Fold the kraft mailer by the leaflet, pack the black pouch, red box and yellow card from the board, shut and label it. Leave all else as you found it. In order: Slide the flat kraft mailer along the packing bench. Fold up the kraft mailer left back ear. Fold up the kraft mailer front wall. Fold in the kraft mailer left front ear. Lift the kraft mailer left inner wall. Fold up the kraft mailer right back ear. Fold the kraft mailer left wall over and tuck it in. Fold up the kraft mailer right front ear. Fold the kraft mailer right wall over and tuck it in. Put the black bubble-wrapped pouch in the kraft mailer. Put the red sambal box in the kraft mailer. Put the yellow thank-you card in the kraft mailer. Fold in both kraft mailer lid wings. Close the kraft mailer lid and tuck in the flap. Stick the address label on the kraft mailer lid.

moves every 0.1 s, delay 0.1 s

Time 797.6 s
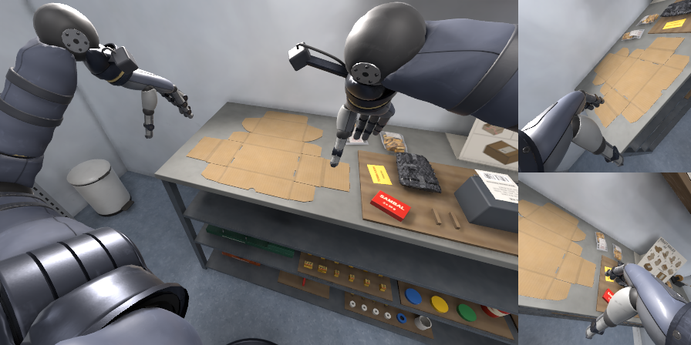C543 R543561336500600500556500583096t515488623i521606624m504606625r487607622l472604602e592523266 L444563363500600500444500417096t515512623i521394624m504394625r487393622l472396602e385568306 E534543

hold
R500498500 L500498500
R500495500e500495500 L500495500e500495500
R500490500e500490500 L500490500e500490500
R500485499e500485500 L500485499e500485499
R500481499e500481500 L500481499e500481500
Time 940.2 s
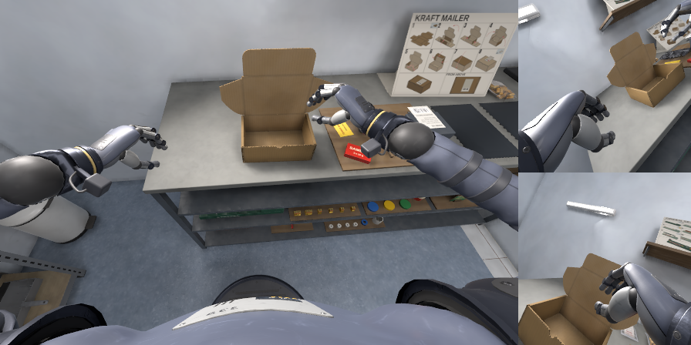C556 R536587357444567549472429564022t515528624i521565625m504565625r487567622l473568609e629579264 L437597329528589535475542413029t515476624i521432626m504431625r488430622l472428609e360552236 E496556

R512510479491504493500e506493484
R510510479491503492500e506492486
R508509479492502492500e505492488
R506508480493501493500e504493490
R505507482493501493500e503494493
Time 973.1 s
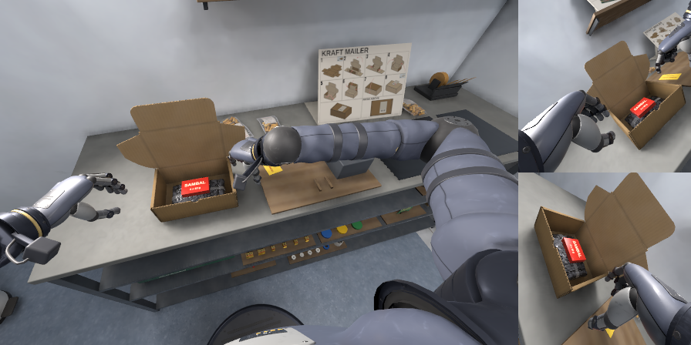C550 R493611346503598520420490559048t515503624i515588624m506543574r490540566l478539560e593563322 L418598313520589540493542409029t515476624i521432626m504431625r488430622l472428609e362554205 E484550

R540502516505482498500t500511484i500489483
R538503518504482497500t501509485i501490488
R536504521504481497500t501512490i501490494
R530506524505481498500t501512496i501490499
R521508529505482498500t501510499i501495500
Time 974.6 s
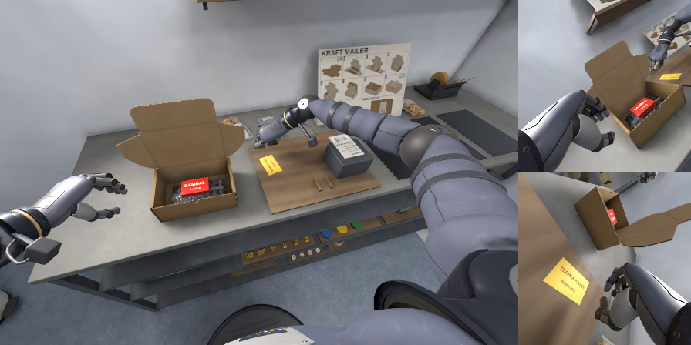C550 R503630392482590539408499462006t518532605i518561606m506544573r490540565l478539559e584571325 L418599313520589540494542409029t515476624i521432626m504431625r488430622l472428609e363554205 E484550

Ri499502501
R502499500501500500500
hold
hold
R501515498500499500500
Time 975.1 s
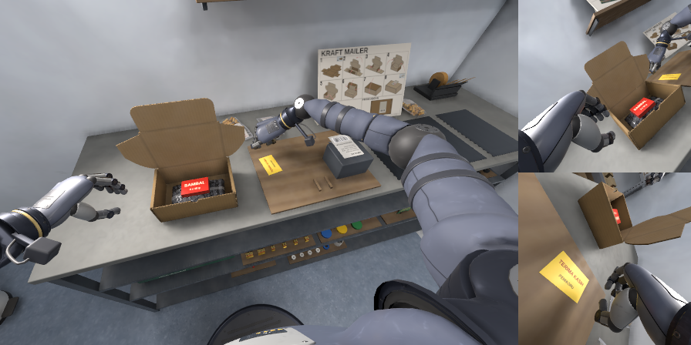C550 R502631394482590540409500459010t517529606i517565608m506544574r490540566l478539560e579571327 L418599313520589540493542409029t515476624i521432626m504431625r488430622l472428609e362554205 E484550

R503528497
R503527497500499500500
R503518498
R505509491
R508503482500501500500
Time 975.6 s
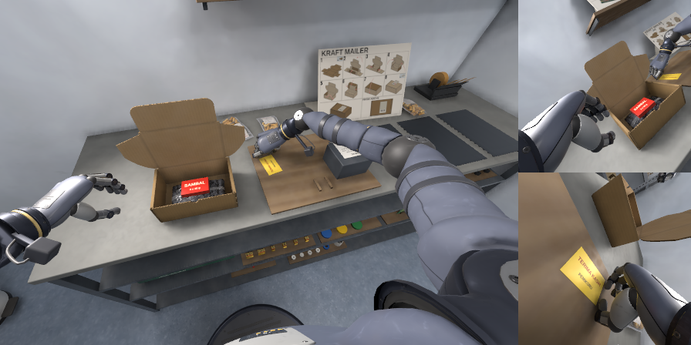C550 R503642392481590540410500457010t517529606i518565607m506544574r490540566l478539560e577577326 L418599313520589540494542409029t515476624i521432626m504431625r488430622l472428609e362554205 E484550

R512502477500502499500
R513502477500502500500e527492490
R512502477500502500500e525492490
R511502477499502500500i500501501
R510502477499502500500
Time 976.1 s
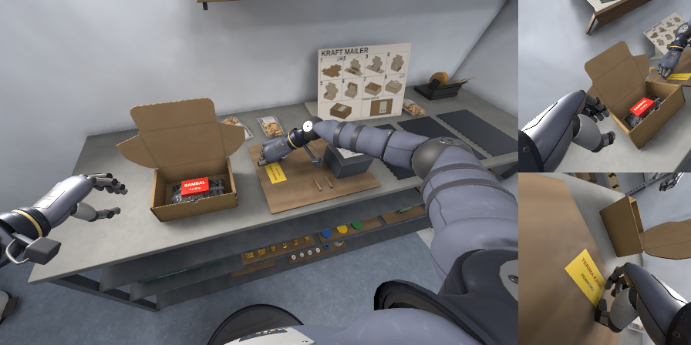C550 R510642380482590541408500461010t517529606i518565607m506544574r490540566l478539560e593574320 L418599313520589540494542409029t515476624i521432626m504431625r488430622l472428609e363554205 E484550

R511503477
R511503476499502499500
R511503476499502499500
R510502476500501500500
R510503476500501500500i500501502
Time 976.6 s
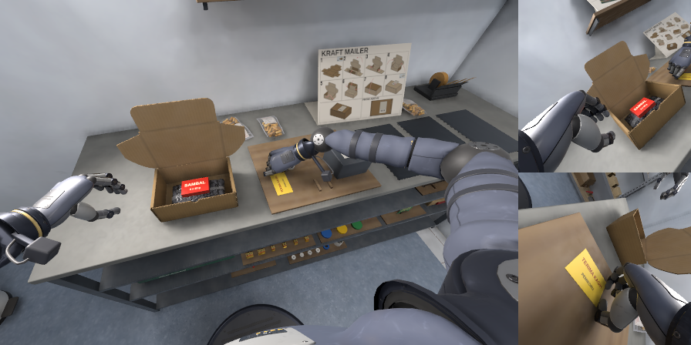C550 R515642368484590541407500464010t517529606i518565607m506544574r490540566l478539560e603572313 L418598313520589540494542409029t515476624i521432626m504431625r488430622l472428609e363554205 E484550

R510503476e515493489
R510503475499502499500e515491489
R510503475e515493488
R510503477499501500500e513495488
R507503485
